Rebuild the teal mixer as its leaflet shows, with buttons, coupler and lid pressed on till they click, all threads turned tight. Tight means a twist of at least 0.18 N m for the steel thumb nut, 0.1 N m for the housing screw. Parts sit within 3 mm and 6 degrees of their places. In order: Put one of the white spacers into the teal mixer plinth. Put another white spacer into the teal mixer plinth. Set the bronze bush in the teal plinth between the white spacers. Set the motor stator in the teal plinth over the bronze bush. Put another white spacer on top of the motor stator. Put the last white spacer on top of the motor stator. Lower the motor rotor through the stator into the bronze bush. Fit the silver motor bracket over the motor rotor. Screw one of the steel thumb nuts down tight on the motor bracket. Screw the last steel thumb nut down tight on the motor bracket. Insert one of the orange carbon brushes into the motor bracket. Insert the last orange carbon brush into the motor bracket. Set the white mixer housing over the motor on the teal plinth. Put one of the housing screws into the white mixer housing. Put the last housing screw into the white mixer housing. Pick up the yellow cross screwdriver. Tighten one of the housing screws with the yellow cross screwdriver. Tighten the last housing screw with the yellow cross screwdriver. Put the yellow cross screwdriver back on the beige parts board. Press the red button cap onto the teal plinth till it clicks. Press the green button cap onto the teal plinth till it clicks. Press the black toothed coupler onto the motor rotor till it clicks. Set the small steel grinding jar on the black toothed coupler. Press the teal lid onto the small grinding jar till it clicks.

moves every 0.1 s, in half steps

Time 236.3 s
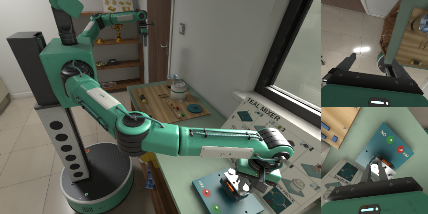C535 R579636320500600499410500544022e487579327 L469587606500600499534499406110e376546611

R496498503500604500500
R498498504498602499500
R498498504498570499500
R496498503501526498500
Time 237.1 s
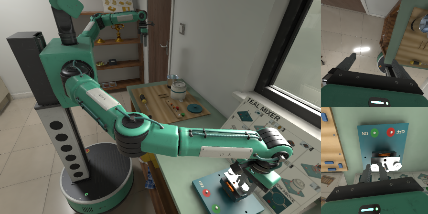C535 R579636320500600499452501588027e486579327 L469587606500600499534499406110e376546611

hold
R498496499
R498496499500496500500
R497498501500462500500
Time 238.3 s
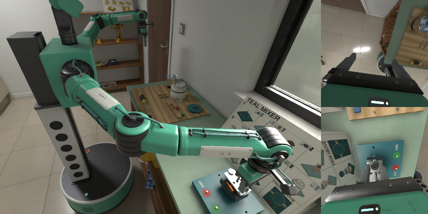C535 R580636320500600499414500449027e486579327 L469587606500600499534499406110e376546611

R497498501499394502500
R497498501500394500500
R496498498500396500500e504494502
R496498498500396500500
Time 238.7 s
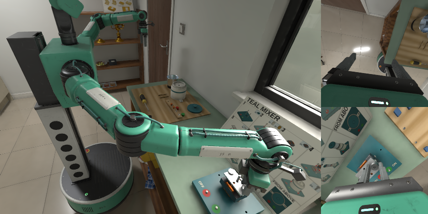C535 R579636320500600499477499403027e486579327 L469587606500600499534499406110e376546611

R497496501500394500500
R497496501498394499500
R499496502498394499500
R497498501499394502500
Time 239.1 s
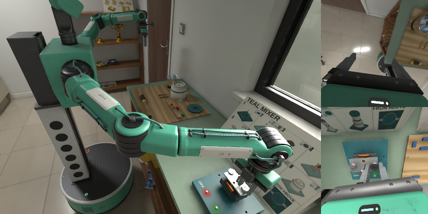C535 R580636320501600499555499416027e486579326 L469587606500600499534499406110e376546611

R497498501499396502500e508494506
R497498501500396500500
R498496499500394500500
R498498499500394500500
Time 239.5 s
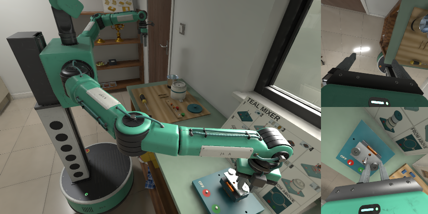C535 R580636320500600499598500482027e486579327 L469587606500600499534499406110e376546611

R497498501500396500500
R497498501498394499500
R497498501498394499500e504494502
R497496501500396500500
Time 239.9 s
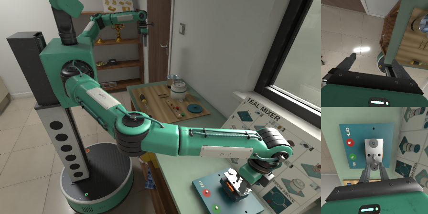C535 R580636320500600499581501558027e486579327 L469587606500600499534499406110e376546611

R497496501500398500500
R497498501500430500500
hold
R497498501500496500500
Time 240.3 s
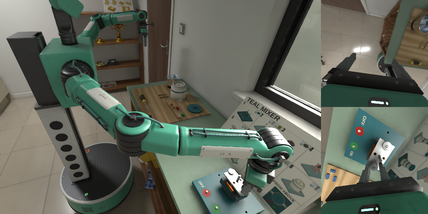C535 R580636320500600499551501586027e486579327 L469587606500600499534499406110e376546611

R497498501500500500493
hold
R497496501500502500500
R497496501500536500500
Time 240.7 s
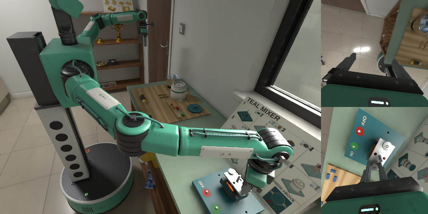C535 R579636320500600499555501584022e486579327 L469587606500600499534499406110e376546611

R497496501501580498500
R497496501501600498500
R497496501500604500500e504496504
R497496501500606500500
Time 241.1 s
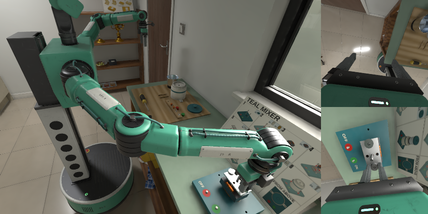C535 R579636320500600499597500524022e486579327 L469587606500600499534499406110e376546611

R497496501500606500500
R497496501500606500500
R497496501500604500500
R497496501501582498500e505498503
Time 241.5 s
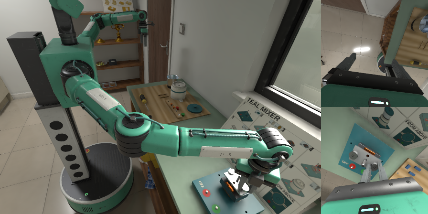C535 R580636320500600499586499448022e486579327 L469587606500600499534499406110e376546611

R497496501501552498500
R497496501500538500500
R497496501500534500500
R497496501500534500500
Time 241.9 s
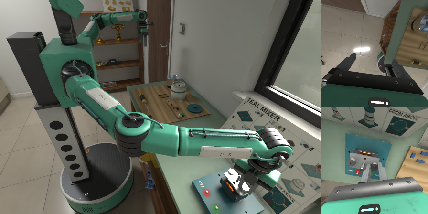C535 R580636320500600499566499425022e486579327 L469587606500600499534499406110e376546611

R497496501500536500500
R497498501500558500500
R497498501500588500500e500496504
R497498501501602498500
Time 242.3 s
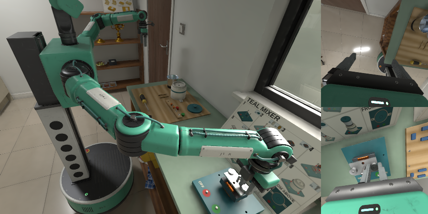C535 R580636320500600499519499402022e486579327 L469587606500600499534499406110e376546611

R497498501501602498500
R496498503500582500500
R496498503500554500500
R496498503500538500500
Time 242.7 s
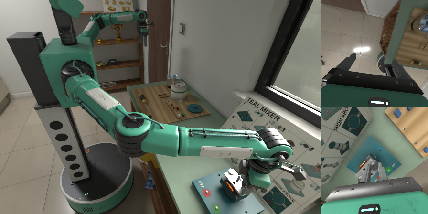C535 R580636320500600498465499406022e486579327 L469587606500600499534499406110e376546611

R496498503500534500500
R496498503500534500500
R496498503502536501500e506492505
R496498503503558499500
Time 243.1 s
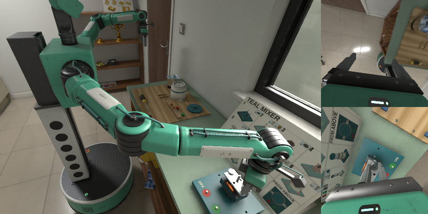C535 R580636320500600499439499420022e486579327 L469587606500600499534499406110e376546611

R496498503501586498500
R496498503500602500500
R496498503500606500500
R496498503501606498500
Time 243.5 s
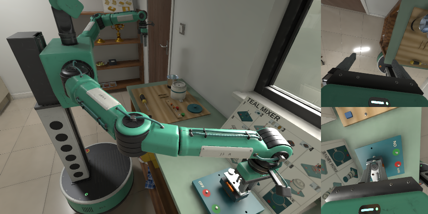C535 R580636320500600498401500485022e486579327 L469587606500600499534499406110e376546611

R496498503501602498500
R496498503502582501500e504496506
R496498503502554501500
R496498503500538500500
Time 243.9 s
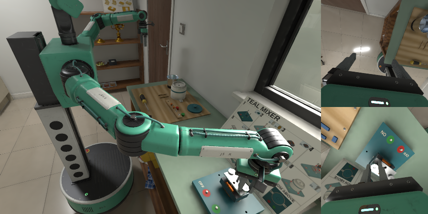C535 R579636320500600499408500538022e486579327 L469587606500600499534499406110e376546611

R496498503500534500500
R496498503501534498500
R496498503501536498500
R496498503500558500500
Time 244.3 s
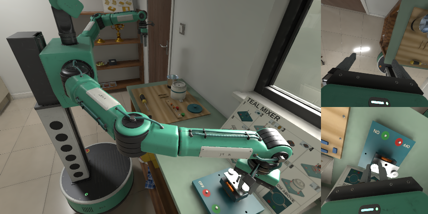C535 R579636320500600499423501564022e486579327 L469587606500600499534499406110e376546611

R496498503500584500500
R498498504500566500500
hold
R498498504501504498500
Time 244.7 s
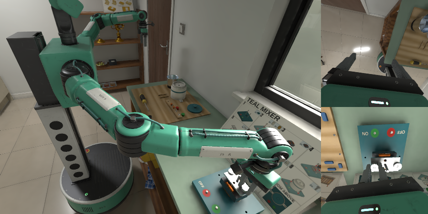C535 R579636320500600498452501587022e486580327 L469587606500600499534499406110e376546611

hold
hold
R497498501502498501505
hold
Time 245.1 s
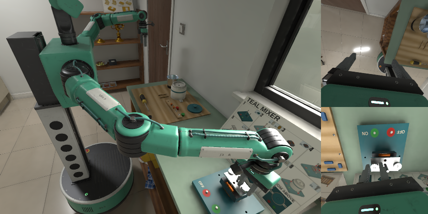C535 R580636320500600499451501587027e486580327 L469587606500600499534499406110e376546611

R497496501500496500500
R497496501500464500500e503492504
R497496501500422500500
R497496501500400500500
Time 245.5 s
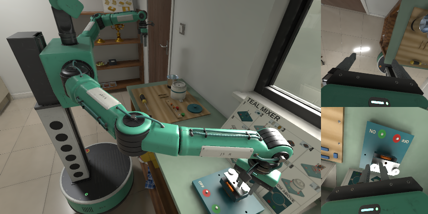C535 R580636320500600499422500562027e487579327 L469587606500600499534499406110e376546611

R497498501500396500500
R497498501498394499500
R496498500497394501500e505494503
R496496498499394502500
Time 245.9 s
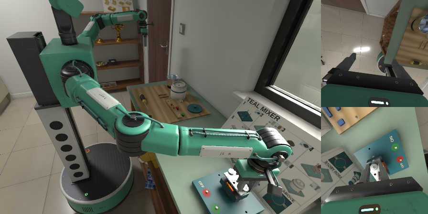C535 R579636320500600498401499486027e486579327 L469587606500600499534499406110e376546611

R498496499500394500500
R497498501500396500500
R497496501499396502500
R497496501499394502500
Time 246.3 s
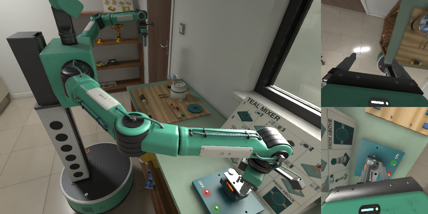C535 R579636320500600498441498419027e486579327 L469587606500600499534499406110e376546611

R497498501500394500500e505498503
R498498499500394500500
R498496499500396500500
R497498501499396502500
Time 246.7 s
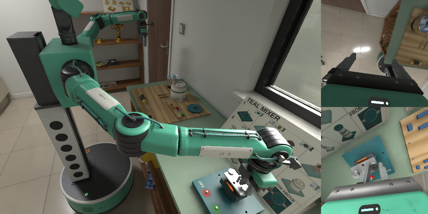C535 R579636320500600499517498402027e486579327 L469587606500600499534499406110e376546611

R497498501497394501500e505496503
R499498502498394499500
R497496501500396500500
R497496501500394500500
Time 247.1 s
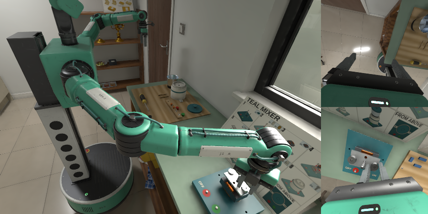C535 R580636320501600498583499444027e486579327 L469587606500600499534499406110e376546611

R497498501500394500500
R497498501499396502500e502496505
R497498501499394502500
R497496501500394500500
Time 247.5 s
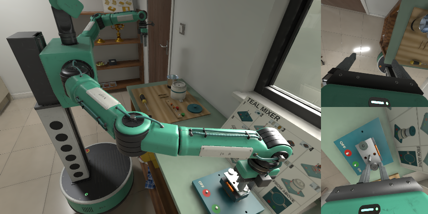C535 R579636321500600499598500522027e486579327 L469587606500600499534499406110e376546611

R497496501500396500500
R498496499498394499500
R498498499498396499500e505494503
R497498501500432500500
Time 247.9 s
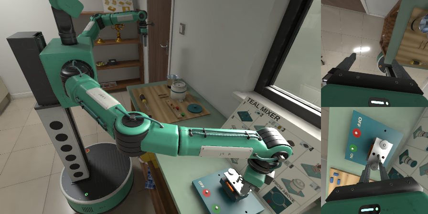C535 R580636320501600499556501583027e486578327 L469587606500600499534499406110e376546611

R497496501500474500500
hold
R497498501500500500493
hold
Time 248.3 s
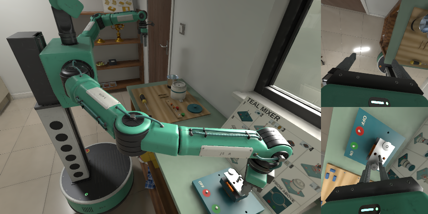C535 R579636320500600499551501586022e486578327 L469587606500600499534499406110e376546611

hold
hold
R497498501500504500500
R497498501500536500500
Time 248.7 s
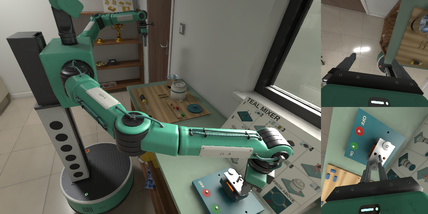C535 R579636320500600499555501583022e486578327 L469587606500600499534499406110e376546611

R497498501501578498500
R497498501501600498500
R497498501501606498500
R497498501500606500500
